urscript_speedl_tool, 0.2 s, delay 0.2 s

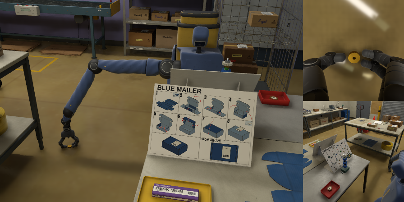R -669 1526 2022, 0 100 0, 93 0 36, 40, tips 0 -32 158, 15 30 160, -15 31 160. Base. Camera 1529, 1 47 88, 100 -2 0

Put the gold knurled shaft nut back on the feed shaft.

speedl(in_tool([0.000, 0.000, 0.000, 0.00, 0.00, 0.00]), a=5)
rq_move(227)
set_thumb([0.000, 0.045, 0.000])
set_index([0.000, -0.045, 0.000])
set_middle([0.000, -0.047, 0.000])
set_base([0.000, 0.000, 0.00])
